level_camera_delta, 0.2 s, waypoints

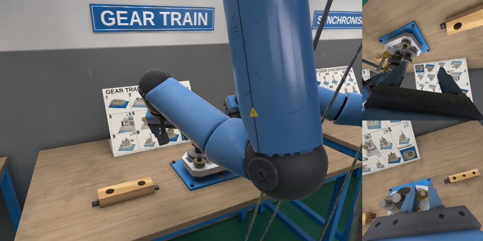R 174 301 812, -20 76 62, 95 0 30, 28. L -32 287 656, 12 79 61, -98 0 19, 80. Base. Camera 493, 0 35 94, 100 1 0

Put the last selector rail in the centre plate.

R501481500500501500500 L500500500
